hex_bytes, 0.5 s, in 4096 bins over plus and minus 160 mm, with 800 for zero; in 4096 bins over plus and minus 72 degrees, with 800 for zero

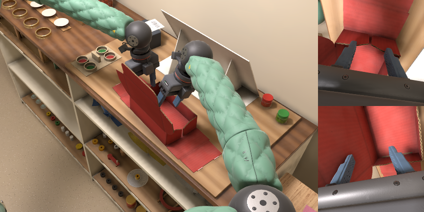R 33 793 765, -37 93 1, 80 32 52, 70. L -40 856 911, 9 99 -11, 80 0 60, 57. Base. Camera 939, 1 72 69, 100 -1 0

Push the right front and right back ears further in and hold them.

4489908E76F97EEC355D77F77FE7FE8008008007F08007FF7FF
